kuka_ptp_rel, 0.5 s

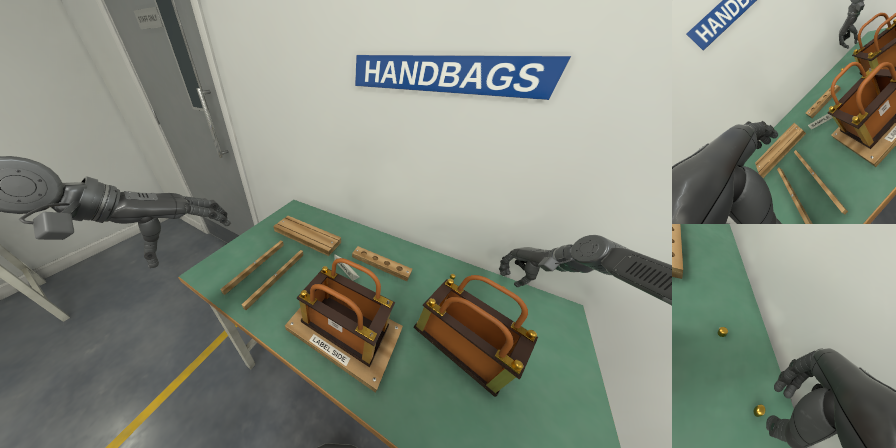R joints 86 64 -106 60 120 -37 -34, 559 -511 864, 0 1 -100, 96 26 0, 28, tips 15 25 125, 24 68 126, 7 69 126, -10 40 66, -22 39 59. L joints 124 84 -107 114 112 -57 -17, 418 308 1102, 12 -13 -98, -70 70 -17, 96, tips 16 25 115, 21 -120 115, 4 -120 117, -13 -121 113, -28 -116 93. Torso joints 304. Base. Camera 95 3 1409, 79 4 -61, 4 -100 0

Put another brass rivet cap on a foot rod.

R: PTP_REL {A1 -1.34, A2 -0.37, A3 0.45, A4 -0.50, A5 0.56, A6 0.77, A7 -0.73}
R: GRIP(28.5)
